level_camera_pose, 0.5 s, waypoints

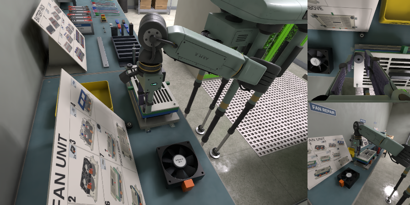R 12 396 391, 0 100 0, -35 0 94, 32. Base. Camera 513, 7 70 71, 100 -9 0
R503599348500600500465500594032 B500500500

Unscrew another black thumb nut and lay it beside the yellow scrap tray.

R503599348500600500570500571032
